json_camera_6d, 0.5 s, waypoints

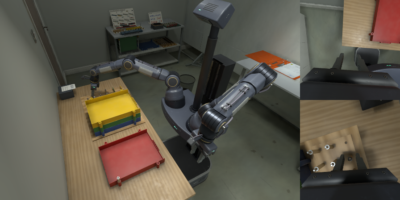R -500 -58 1477, -29 77 56, -24 -63 74, 36. L 211 254 774, -13 79 60, -44 -59 68, 40. Base. Camera 977, 0 -76 -65
{"right": {"position": [-0.500, -0.058, 1.477], "rotation": [-0.927, -0.073, -0.369, -0.244, -0.629, 0.738], "gripper": 0.036}, "left": {"position": [0.211, 0.254, 0.774], "rotation": [-0.890, 0.176, -0.422, -0.439, -0.587, 0.681], "gripper": 0.040}, "base": [0.000, 0.000, 0.000]}

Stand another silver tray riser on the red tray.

{"right": {"position": [-0.500, -0.049, 1.484], "rotation": [-0.927, -0.074, -0.369, -0.244, -0.629, 0.739], "gripper": 0.000}, "left": {"position": [0.212, 0.254, 0.774], "rotation": [-0.889, 0.176, -0.422, -0.439, -0.587, 0.680], "gripper": 0.040}, "base": [0.000, 0.000, 0.000]}
